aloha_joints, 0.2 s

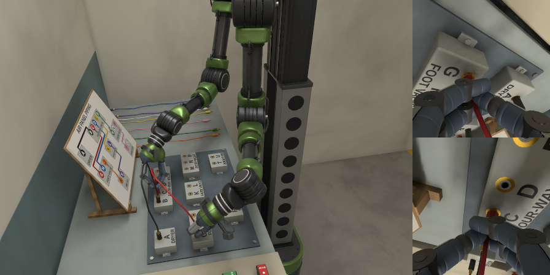R joints -52 12 77 -17 -31 -127, 443 274 75, 6 52 -85, -94 -27 -23, 0, tips 0 -2 141, 12 -4 142, -12 6 145. L joints 75 -9 102 56 -70 138, 315 508 76, 44 -27 -86, 80 55 24, 0, tips 0 -1 140, 12 2 143, -12 4 141. Torso joints 724. Base. Camera 321 1155 822, -7 -84 -54, -99 12 -6
[1.312, -0.164, 1.785, 0.980, -1.229, 2.403, 0.00, 0.000, -0.001, 0.140, 0.012, 0.002, 0.143, -0.012, 0.004, 0.141, -0.904, 0.216, 1.347, -0.300, -0.548, -2.214, 0.00, 0.000, -0.002, 0.141, 0.012, -0.004, 0.142, -0.012, 0.006, 0.145, 0.724, 0.000, 0.000, 0.000]

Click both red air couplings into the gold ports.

[1.306, -0.162, 1.746, 0.979, -1.206, 2.373, 0.00, 0.000, -0.023, 0.126, 0.012, 0.018, 0.134, -0.012, 0.017, 0.134, -0.905, 0.224, 1.306, -0.332, -0.536, -2.198, 0.00, 0.000, 0.021, 0.126, 0.012, -0.018, 0.133, -0.012, -0.017, 0.133, 0.722, 0.000, 0.000, 0.000]
